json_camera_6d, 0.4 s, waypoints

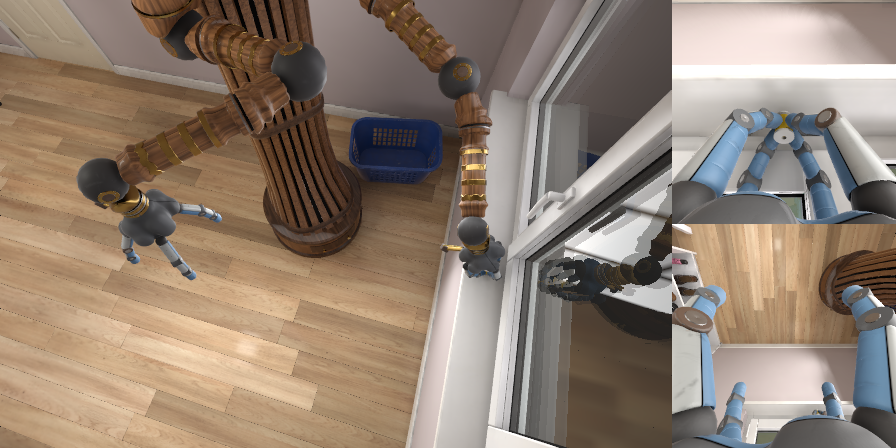R -402 34 927, 6 40 92, 87 -46 14, 195, tips 0 -110 179, 109 0 179, 0 109 179, -109 0 179. L 501 147 1228, 45 45 77, -40 -66 63, 13, tips 0 16 177, 16 0 177, 0 -17 177, -17 0 177. Camera 1247, -6 -40 -91
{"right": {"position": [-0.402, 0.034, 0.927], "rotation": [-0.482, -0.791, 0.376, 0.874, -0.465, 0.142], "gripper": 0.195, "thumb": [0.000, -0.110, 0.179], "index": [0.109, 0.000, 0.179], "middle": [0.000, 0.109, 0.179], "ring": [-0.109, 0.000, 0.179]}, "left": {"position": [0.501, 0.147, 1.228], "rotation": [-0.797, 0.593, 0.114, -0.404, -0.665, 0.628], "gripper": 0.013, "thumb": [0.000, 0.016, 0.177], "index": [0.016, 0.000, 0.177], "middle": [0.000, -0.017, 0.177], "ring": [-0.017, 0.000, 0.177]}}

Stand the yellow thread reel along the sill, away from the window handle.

{"right": {"position": [-0.401, 0.035, 0.927], "rotation": [-0.482, -0.791, 0.377, 0.874, -0.465, 0.142], "gripper": 0.195, "thumb": [0.000, -0.110, 0.179], "index": [0.109, 0.000, 0.179], "middle": [0.000, 0.109, 0.179], "ring": [-0.109, 0.000, 0.179]}, "left": {"position": [0.496, 0.138, 1.211], "rotation": [-0.797, 0.593, 0.114, -0.404, -0.664, 0.629], "gripper": 0.000, "thumb": [0.000, 0.012, 0.176], "index": [0.010, 0.000, 0.174], "middle": [0.000, -0.010, 0.174], "ring": [-0.010, 0.000, 0.173]}}
